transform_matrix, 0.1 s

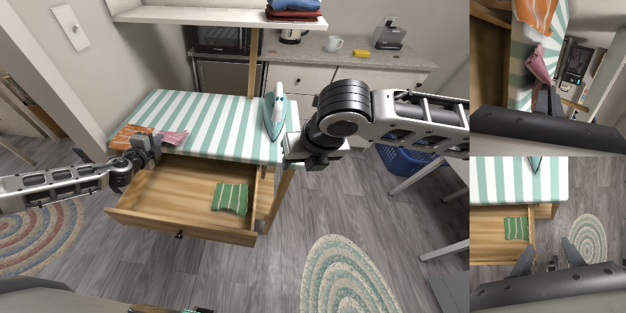R 408 -102 1018, 30 0 -95, 18 -98 5, 54. L 537 346 924, 95 0 -30, 30 -1 95, 4. Base. Head 9 49. Camera 117 12 1354, 65 10 -75, 15 -99 0
right matrix: 0.936 0.181 0.303 0.408 0.188 -0.982 0.004 -0.102 0.299 0.053 -0.953 1.018; gripper: 0.054
left matrix: 0.004 0.302 0.953 0.537 1.000 -0.008 -0.002 0.346 0.007 0.953 -0.302 0.924; gripper: 0.004
base: 0.000 0.000 0.000
head: 0.151 0.850

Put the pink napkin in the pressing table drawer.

left matrix: 0.013 0.343 0.939 0.536 1.000 -0.004 -0.012 0.343 0.000 0.939 -0.343 0.949; gripper: 0.005
